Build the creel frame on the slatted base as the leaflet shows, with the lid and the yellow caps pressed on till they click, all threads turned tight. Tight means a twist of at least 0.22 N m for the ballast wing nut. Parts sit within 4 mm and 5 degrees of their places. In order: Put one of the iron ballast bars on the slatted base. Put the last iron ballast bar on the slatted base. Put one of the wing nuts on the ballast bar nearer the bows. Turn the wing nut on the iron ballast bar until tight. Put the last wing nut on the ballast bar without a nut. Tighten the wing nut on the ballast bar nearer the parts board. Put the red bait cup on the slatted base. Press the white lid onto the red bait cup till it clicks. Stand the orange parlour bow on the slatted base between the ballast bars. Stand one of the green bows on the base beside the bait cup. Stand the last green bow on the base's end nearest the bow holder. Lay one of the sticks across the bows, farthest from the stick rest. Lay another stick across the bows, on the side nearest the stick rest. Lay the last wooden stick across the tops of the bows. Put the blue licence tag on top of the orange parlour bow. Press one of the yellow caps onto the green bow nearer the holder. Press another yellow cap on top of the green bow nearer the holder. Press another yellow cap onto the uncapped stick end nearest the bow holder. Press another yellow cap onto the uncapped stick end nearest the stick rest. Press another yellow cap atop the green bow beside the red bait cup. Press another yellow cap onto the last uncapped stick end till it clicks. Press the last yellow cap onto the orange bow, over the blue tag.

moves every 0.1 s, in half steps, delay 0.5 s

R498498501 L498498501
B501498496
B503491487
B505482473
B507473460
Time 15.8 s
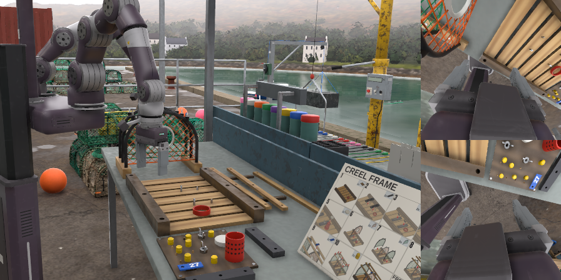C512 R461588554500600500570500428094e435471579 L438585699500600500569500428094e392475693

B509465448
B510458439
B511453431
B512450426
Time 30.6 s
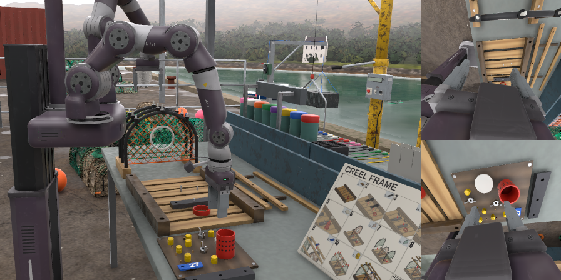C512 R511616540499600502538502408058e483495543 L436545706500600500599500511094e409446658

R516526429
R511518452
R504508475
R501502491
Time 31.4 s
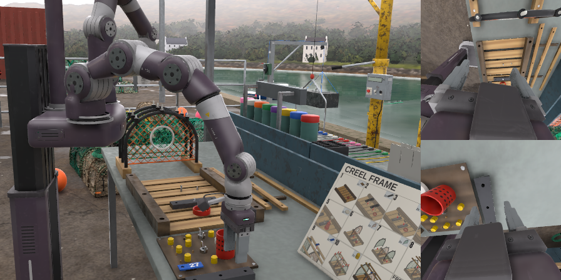C512 R521627499499600501538501408058e484515518 L436545705500600500599500511094e409446658

B497502499
B488509498
B480515497
B479516497
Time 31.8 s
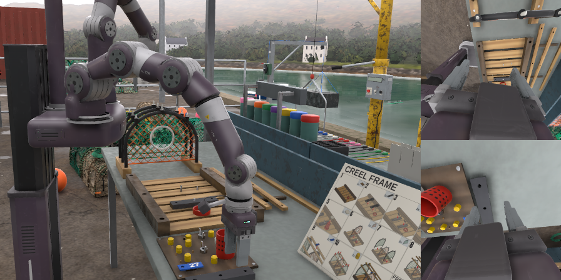C512 R521628498499600500538500408058e484516518 L436545706500600500599500511094e409446658

R493490505 B487510498
hold
hold
hold
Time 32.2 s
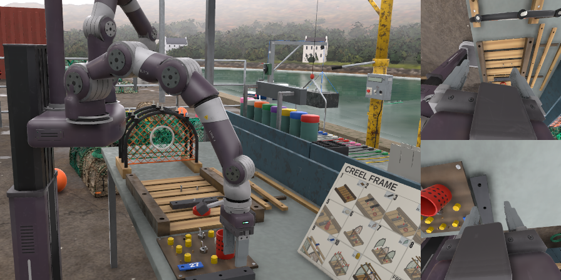C512 R520629498499600500539500408058e481515518 L436545706499600500599501511094e407446659

hold
hold
hold
hold
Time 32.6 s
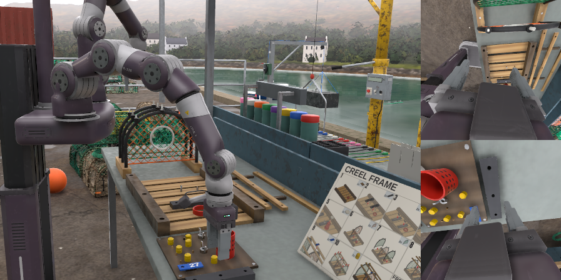C512 R510626502501600499538499408058e474516521 L426545711501600500600500510094e401446662

hold
hold
R499522498500502500500
R499544498500506500500
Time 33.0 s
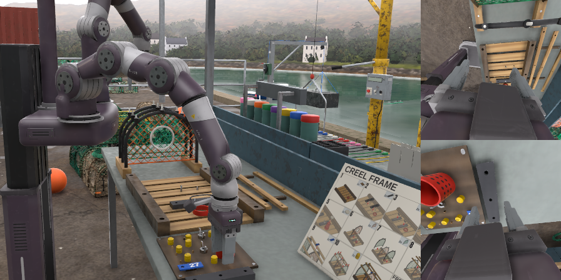C512 R512628501500600500538500408058e475516521 L429545709500600500600500510094e401446662

R499556498
R499558498499504498500
R499546498
R497530499
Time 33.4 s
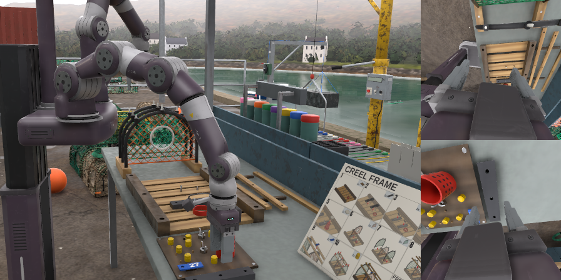C512 R512628501500600500538500408058e475516521 L429545710500600500600500510094e401446662

R498514501
R498504501500500500460
R498498501500500500460
R498498501500500500460
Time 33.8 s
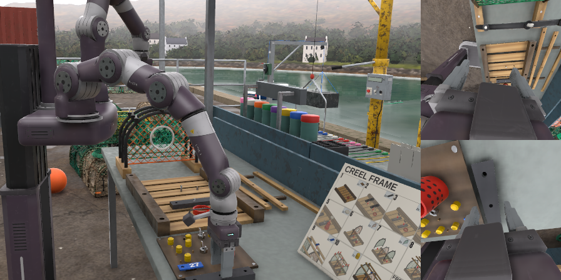C512 R512639501500600500535500406058e475527521 L429545710500600500600500510094e401446662

R500498500499500498490
R500498500499500498490
R500498500500500500490
hold
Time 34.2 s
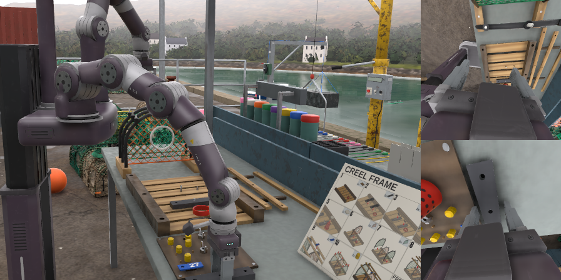C512 R512644500500600500535500406050e475531521 L429545710500600500600500510094e401446662

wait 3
R500476500
R498452501
R498420507
R492396520
R490388544
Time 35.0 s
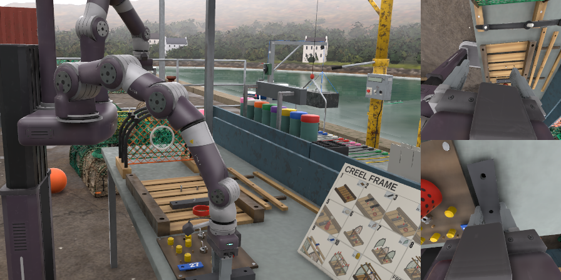C512 R512644500500600500535500406040e475531521 L429545710500600500600500510094e401446662

R484402569
R478436595
R475468610
R470488621
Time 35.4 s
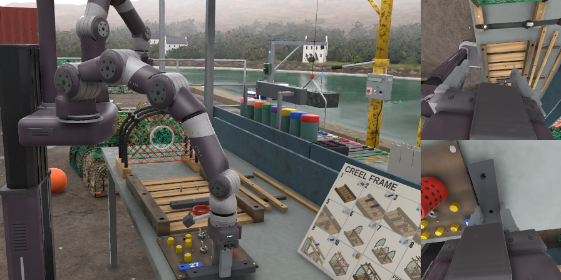C512 R512636501500600500535500406040e475523521 L429545709500600500600500510094e401446662

R470492622
R470492622
R470492622
R470492621
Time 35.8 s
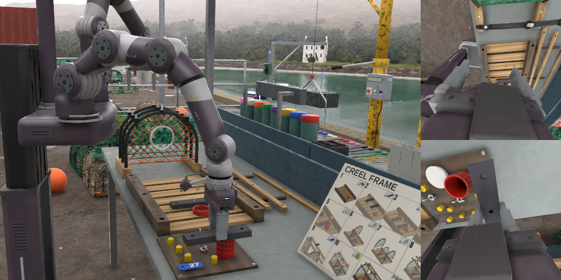C512 R509618514500600500535500406040e474502529 L429545710500600500599500510094e401446662

R470494621500498500500
R470494621
R472494620
R472494620
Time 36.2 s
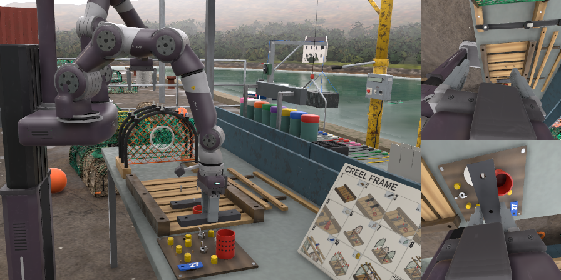C512 R504617540500600500535500406040e475497545 L429545710500600500600500510094e401446662

R472492620
R472492620
R472494620
R472494622
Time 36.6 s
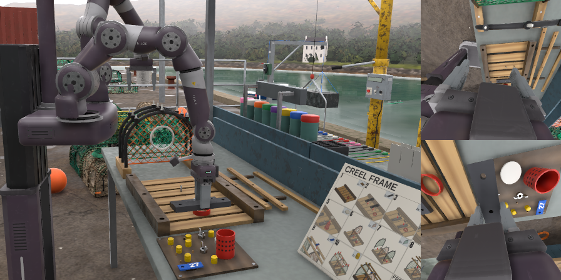C512 R498617566500600499535499406040e474495564 L429545710500600500600500510094e401446662

R472496622
R472500620
R474504619
R474510619
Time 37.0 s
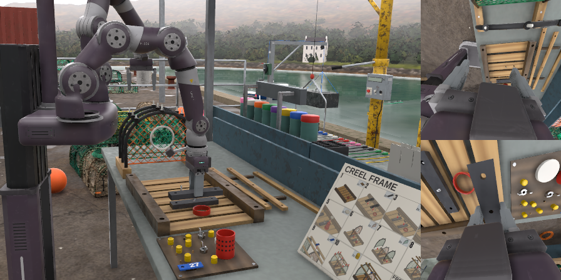C512 R492617592500600499535499406040e469495582 L429545710500600500600500510094e401446662

R474516619
R473522617
R474524615
R476524601
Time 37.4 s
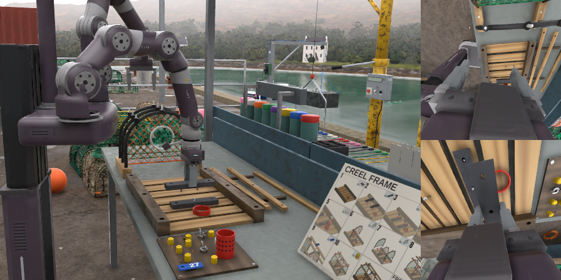C512 R487618618500600499535499406040e462498599 L429545710500600500600500510094e401446662

R480522588
R485516567
R490508546
R493500523
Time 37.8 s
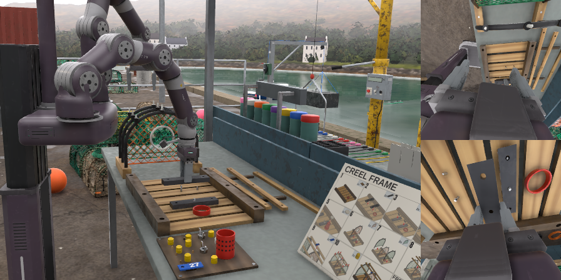C512 R481623643499600499535499406040e455508613 L429545710500600500600500510094e401446662

hold
hold
hold
hold
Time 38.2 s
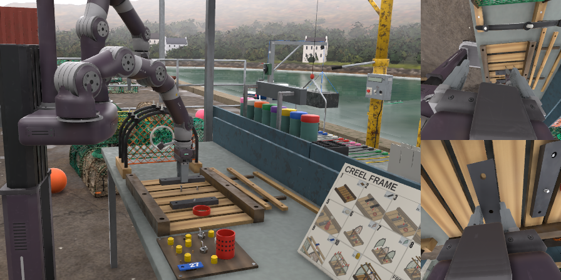C512 R477629662499600499535500406040e450522621 L429545710500600500600500510094e401446662

hold
R500492500
R500490500
hold
hold
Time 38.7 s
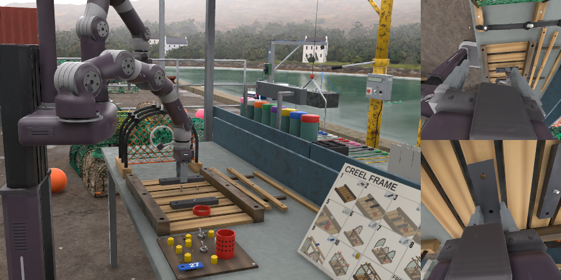C512 R476630665500600500535500406040e449524622 L429545710500600500600500510094e401446662

hold
R497496499500498500500
R497500499
R496502499
R496502499
R496504499502498499500
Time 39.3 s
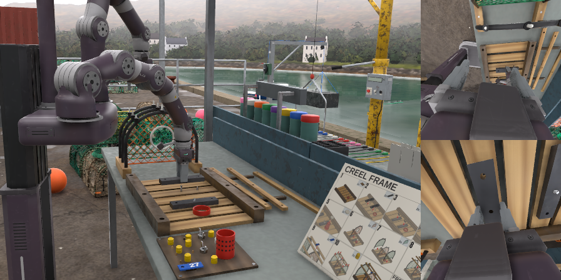C512 R476630665500600500535500406040e449524622 L429545710500600500600500510094e401446662

R497504499
R497504499
R497502499
R497504497
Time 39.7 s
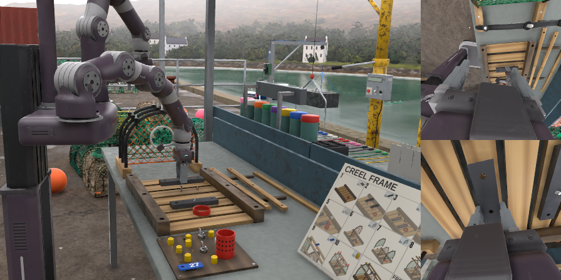C512 R476631665499600500536500407040e449526622 L429545710500600500600500510094e401446662

R499504496
R499504498
R499504498
R497504497
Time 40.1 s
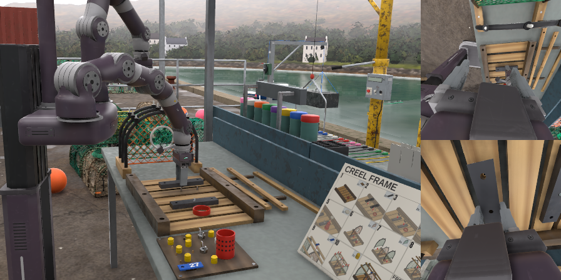C512 R476634665500600501537501407040e449528623 L429545710500600500600500510094e401446662

R497504499
R499504498
R499504498
R499502498
